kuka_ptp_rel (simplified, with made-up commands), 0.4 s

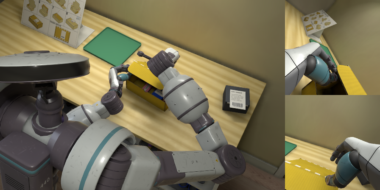R joints 65 39 -54 120 25 -84 74, 699 -67 1062, 20 21 -96, 97 -15 17, 50, tips 21 23 153, 30 93 154, 5 93 155. L joints 17 11 -27 111 -55 -58 145, 702 118 943, 94 -27 -21, -28 -96 0, 0, tips 22 -43 154, 30 -60 152, 6 -61 152. Torso joints 531. Base. Camera -307 -491 2206, 55 29 -78, 50 -87 3

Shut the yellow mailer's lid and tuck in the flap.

R: PTP_REL {A1 6.38, A2 -8.77, A3 -6.53, A4 -6.64, A5 1.04, A6 -7.55, A7 -8.37}
R: GRIP(50.1)
L: PTP_REL {A1 -0.03, A2 -0.04, A3 -0.05, A4 -0.01, A5 -0.09, A6 -0.03, A7 0.01}
